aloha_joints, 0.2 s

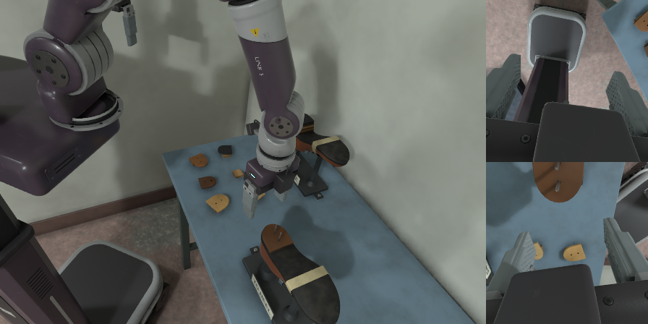R joints 82 29 24 104 0 23 41, 113 -551 220, 0 0 -100, -84 54 0, 75. L joints -37 20 0 113 0 46 38, 348 -33 372, 0 0 -100, 0 -100 0, 94. Torso joints 811. Base. Camera -311 -615 730, 70 20 -69, 36 -93 9
[-0.654, 0.357, 0.007, 1.975, -0.001, 0.804, 0.655, 1.00, 1.425, 0.515, 0.416, 1.810, 0.000, 0.395, 0.721, 0.80, 0.811, 0.000, 0.000, 0.000]

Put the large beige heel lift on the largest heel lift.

[-0.656, 0.348, 0.028, 1.962, 0.000, 0.805, 0.657, 1.00, 1.303, 0.518, 0.421, 1.960, 0.012, 0.250, 0.438, 0.80, 0.811, 0.000, 0.000, 0.000]
